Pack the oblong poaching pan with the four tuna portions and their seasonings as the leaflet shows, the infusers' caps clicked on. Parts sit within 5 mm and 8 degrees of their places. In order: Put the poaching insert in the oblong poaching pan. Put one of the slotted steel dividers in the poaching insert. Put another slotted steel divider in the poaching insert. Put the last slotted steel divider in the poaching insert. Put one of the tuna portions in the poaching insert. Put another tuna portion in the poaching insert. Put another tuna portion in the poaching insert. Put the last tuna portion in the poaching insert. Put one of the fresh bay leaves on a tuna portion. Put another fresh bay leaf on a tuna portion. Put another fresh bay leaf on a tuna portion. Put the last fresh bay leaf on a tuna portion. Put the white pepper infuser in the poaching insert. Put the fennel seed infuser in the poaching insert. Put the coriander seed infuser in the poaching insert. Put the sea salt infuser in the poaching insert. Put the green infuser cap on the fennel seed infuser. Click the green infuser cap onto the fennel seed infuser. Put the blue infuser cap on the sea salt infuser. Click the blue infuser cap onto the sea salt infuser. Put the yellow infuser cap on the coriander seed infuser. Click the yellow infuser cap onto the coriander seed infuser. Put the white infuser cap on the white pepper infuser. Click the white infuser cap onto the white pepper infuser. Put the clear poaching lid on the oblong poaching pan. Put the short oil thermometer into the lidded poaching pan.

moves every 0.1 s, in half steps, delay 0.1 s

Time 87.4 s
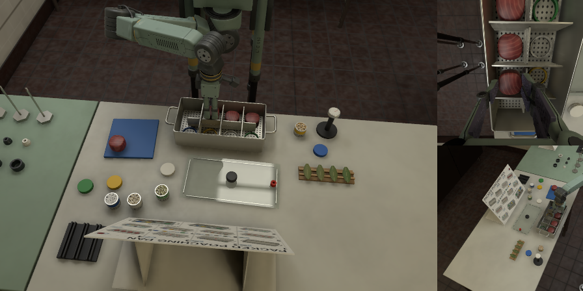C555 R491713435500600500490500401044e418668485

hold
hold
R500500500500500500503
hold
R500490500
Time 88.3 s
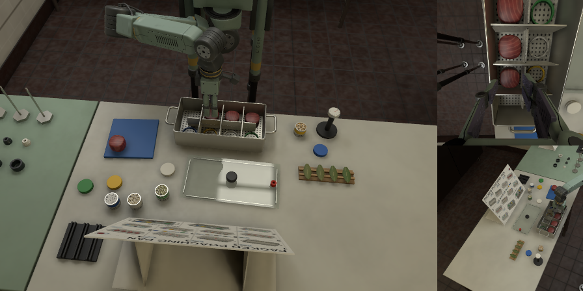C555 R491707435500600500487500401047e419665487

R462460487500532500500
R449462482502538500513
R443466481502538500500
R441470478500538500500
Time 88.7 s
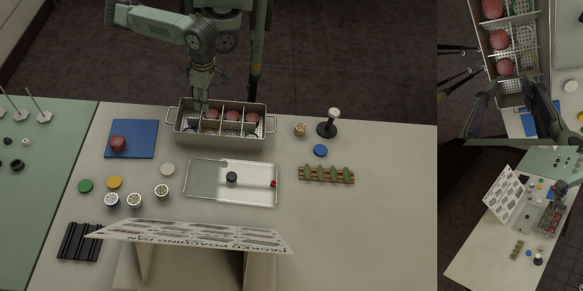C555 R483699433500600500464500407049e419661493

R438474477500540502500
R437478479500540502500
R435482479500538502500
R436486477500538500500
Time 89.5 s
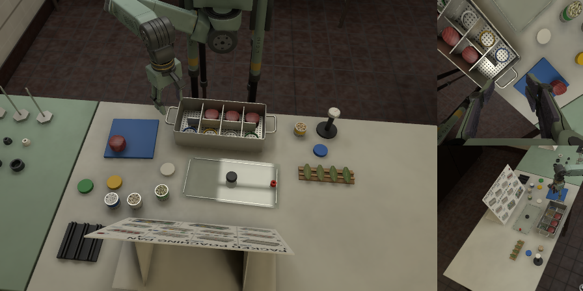C555 R456693423500600501421501439060e419657501

R434508476498538501500
R436512477500538500500
R435514479500538500500
R436518477500540502500
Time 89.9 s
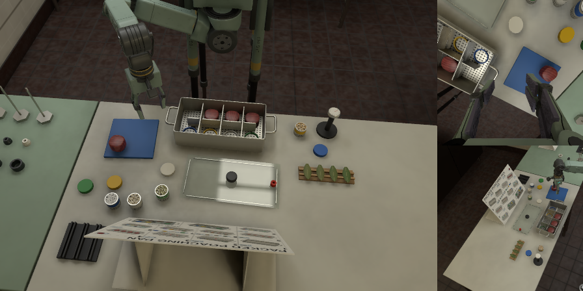C555 R443694419501600501407501464060e418658501

R439524478500538502500
R439528478500540502500
R441532480498538501500e492524492
R443536481498538501500e490528491
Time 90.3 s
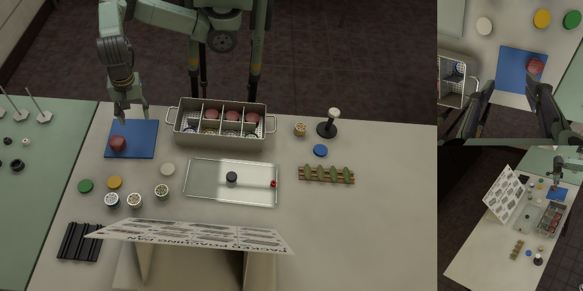C555 R430699414500600501400500491060e417660500

R445540481500538500500
R449538482500538500500
R455538483500536500500
R464534487500530502500
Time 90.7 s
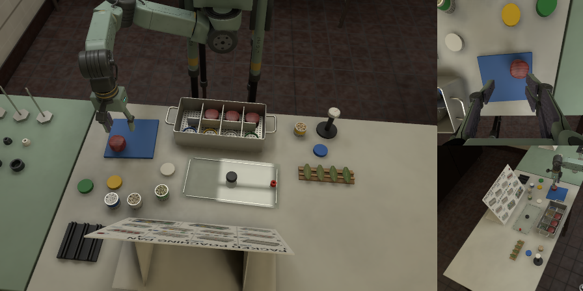C555 R419707410501600501402501518060e416665498

R481524494500518502500
R493514496498510501500
R498506500
R498502500500502500500
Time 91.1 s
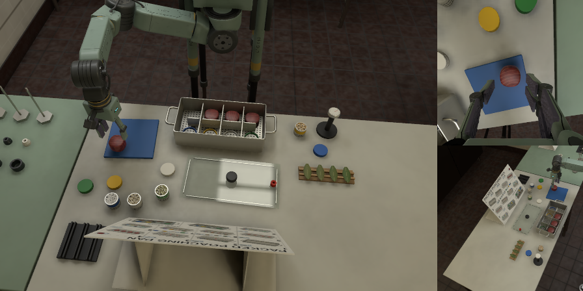C555 R415712409500600500405500530060e416666498

hold
hold
hold
R500512498
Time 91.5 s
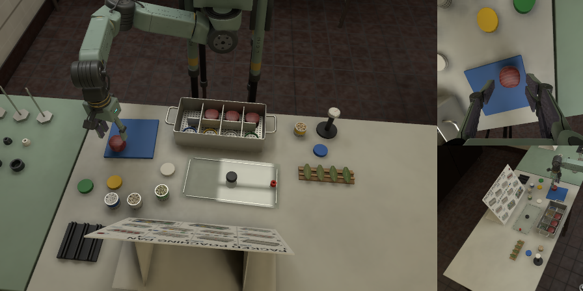C555 R415712409500600500405500530060e416666498

R500524498
R500530498
R500526498
R500518500
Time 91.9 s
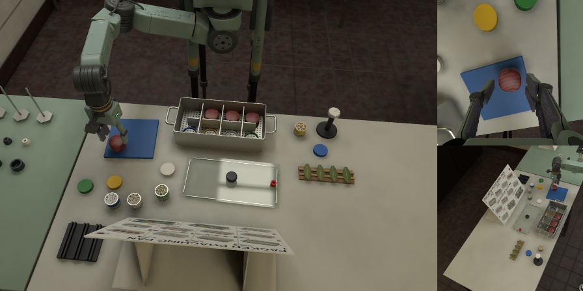C555 R415717408500600500405500530060e415668498

R500512500
R500506500
hold
hold
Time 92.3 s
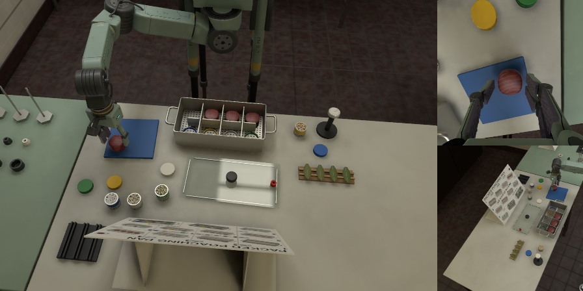C555 R415719408500600500405500530060e415669498

R500500500500500500483
hold
hold
hold
hold
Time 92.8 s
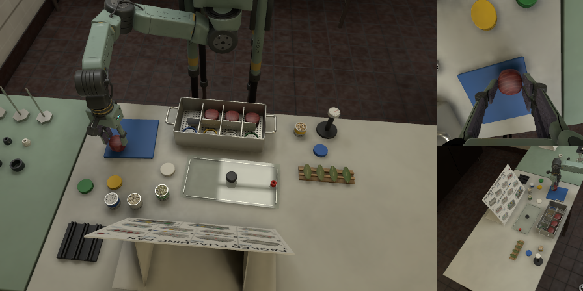C555 R415719408500600500405500530046e415669498

hold
hold
hold
R500482500
R502462500
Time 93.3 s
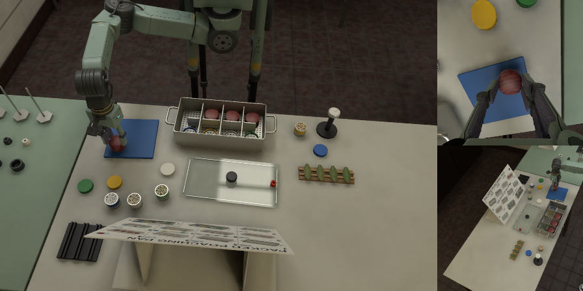C555 R415718408500600500405500530044e415669498

R511448505500512500500
R522446511500524500500
R535446518500534500500
R546448523500538500500
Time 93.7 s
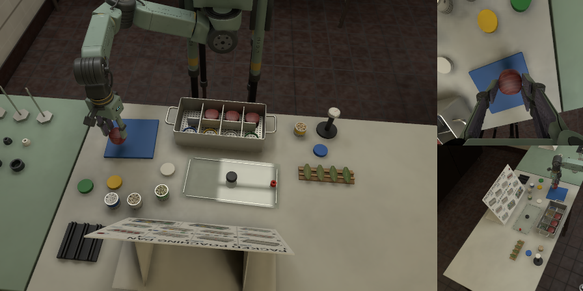C555 R419707410500600500410500544044e417662499

R551450526500538500500e510470519
R555452527500538500500e503488513
R557456528500538500500e500498510
R559462530500540498500e498504508
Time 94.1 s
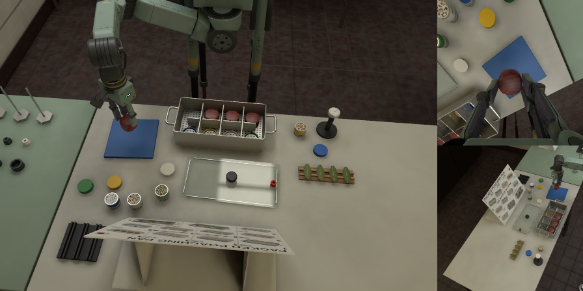C555 R430697416500600500425500567044e418658503

R563468531500540498500e499504506
R565474531502538499500e501498506
R566482532502538500500e501496506
R570488533500540500500e499500506
